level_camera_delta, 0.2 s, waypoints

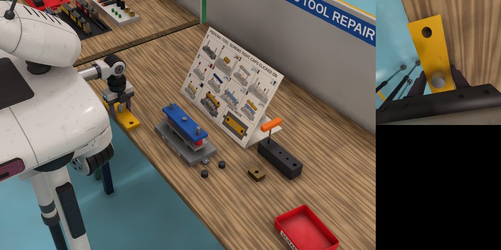R -274 1127 1359, 0 100 0, 82 0 57, 56. Base. Camera 1140, 0 66 75, 100 1 0

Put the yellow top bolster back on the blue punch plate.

R500499500500499500490 B500500500
